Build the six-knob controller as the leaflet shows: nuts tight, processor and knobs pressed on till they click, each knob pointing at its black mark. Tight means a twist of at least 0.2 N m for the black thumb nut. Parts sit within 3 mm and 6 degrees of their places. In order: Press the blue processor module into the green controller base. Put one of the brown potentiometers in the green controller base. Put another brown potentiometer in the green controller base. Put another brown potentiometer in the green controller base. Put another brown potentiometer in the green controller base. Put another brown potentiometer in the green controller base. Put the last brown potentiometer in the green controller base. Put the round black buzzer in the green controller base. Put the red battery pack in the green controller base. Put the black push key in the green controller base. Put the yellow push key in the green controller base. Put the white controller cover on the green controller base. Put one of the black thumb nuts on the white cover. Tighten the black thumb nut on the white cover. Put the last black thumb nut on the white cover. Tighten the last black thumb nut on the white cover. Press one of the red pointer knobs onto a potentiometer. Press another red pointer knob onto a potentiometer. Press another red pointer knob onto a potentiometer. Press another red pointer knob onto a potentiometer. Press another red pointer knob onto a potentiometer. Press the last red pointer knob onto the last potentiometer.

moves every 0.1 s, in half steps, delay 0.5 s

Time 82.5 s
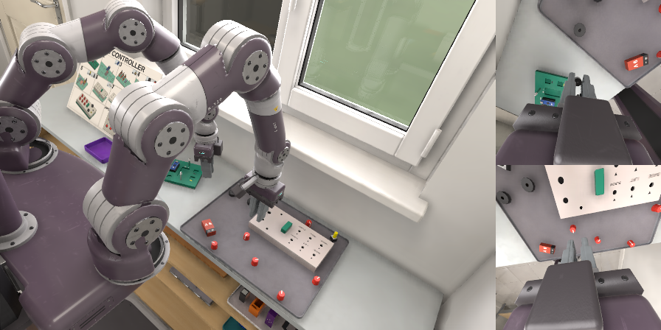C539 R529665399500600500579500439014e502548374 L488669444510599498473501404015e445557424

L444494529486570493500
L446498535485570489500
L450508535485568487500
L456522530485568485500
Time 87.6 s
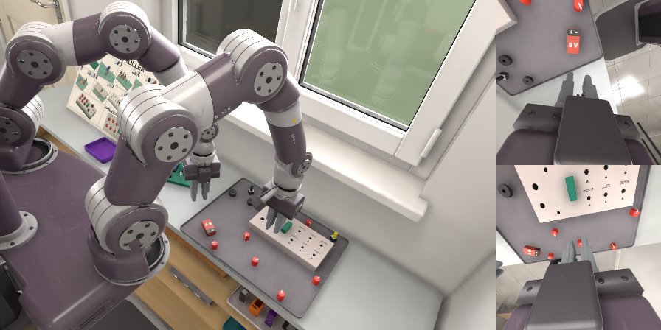C539 R540665391500600500579500439014e508549369 L492671414500600495408498461021e451559408

hold
L498500500
hold
hold
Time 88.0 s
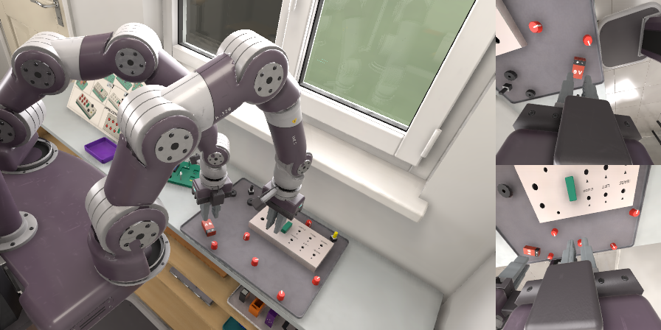C539 R540665391500600500579500439014e508549369 L497676407500600500411500455021e456564402

L498498502
hold
hold
hold
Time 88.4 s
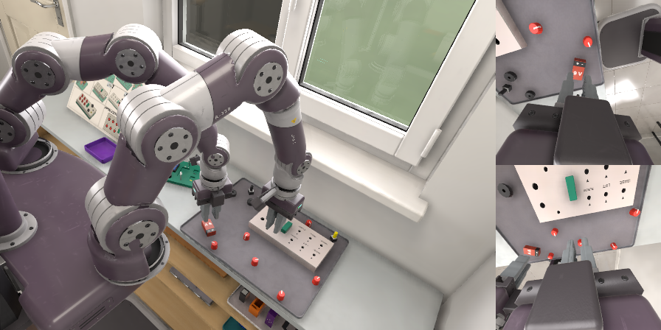C539 R540665391500600500579500439014e508549369 L498676407500600500411500455021e456564402

L496506500500500500517
L496516500
L496530500
L496540500
L496544500
L498540500
L498522500
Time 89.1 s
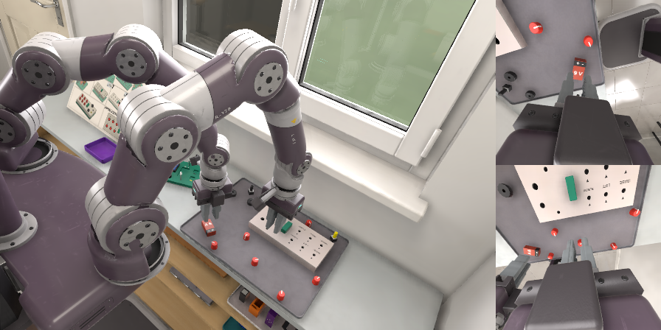C539 R540665390500600500579500439014e508549369 L497677407500600500411500455021e456564402

L498506500
hold
hold
hold
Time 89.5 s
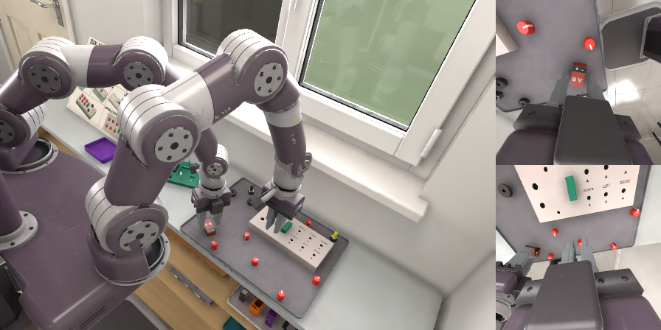C539 R540665391500600500579500439014e508549369 L497685407500600500411500455038e459570403

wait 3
L496496498
hold
L498498500
hold
L498498500
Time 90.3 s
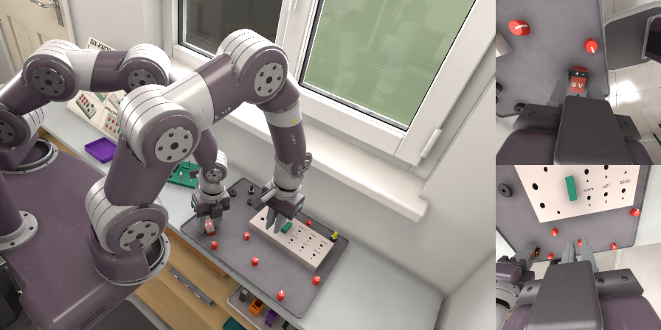C539 R540665391500600500579500439014e508549369 L497688407500600500411500455038e460573403

L498498500500500498462
hold
hold
hold
L498492500
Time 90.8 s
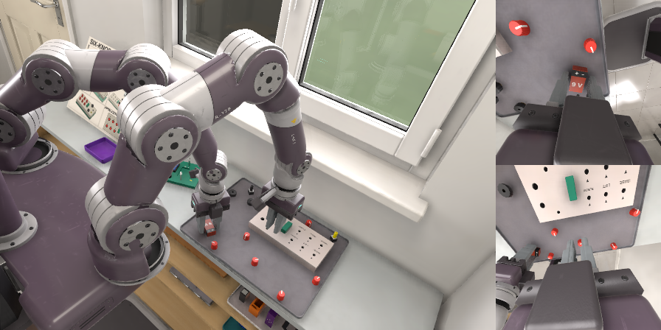C539 R540665391500600500579500439014e508549369 L497688407500600500411500455038e460572403

L498464500
L496434502502494500500
L489424515500468500500
L482432533500440502500
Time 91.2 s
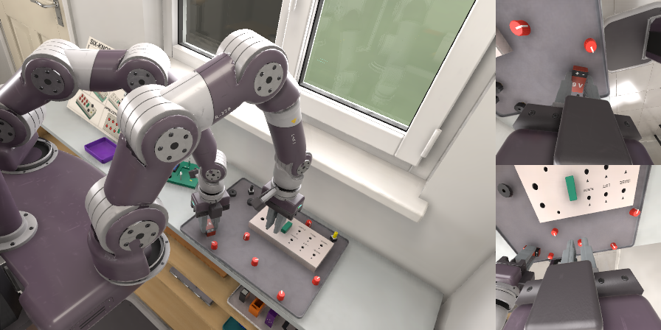C539 R540665391500600500579500439014e508549369 L497688407501600500411501455025e460572403

L475452553500424502500
L468468564500418502500
L466482568500418500500
L464490570500418500500
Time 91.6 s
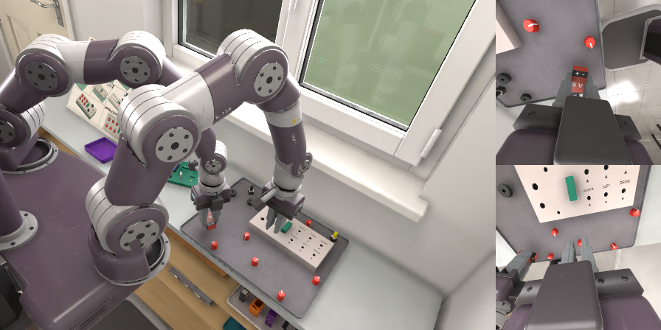C539 R540665390499600500579500439014e508549369 L496677408502600500416501446025e455564403

L464494570500420500500
L464492572502418500500
Re498500500 L464492570502418500500e486490541
L464494570500418500500
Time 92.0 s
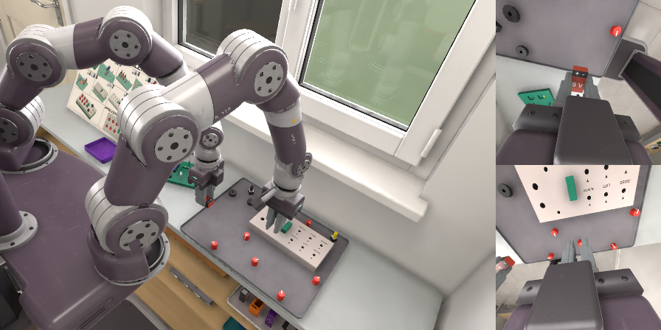C539 R540665391499600500579500439014e508549369 L491670419501600500453500412025e451558408

L464494572500418500500
L464496572502420500500
L464496570502420500500
L464500570500420500500
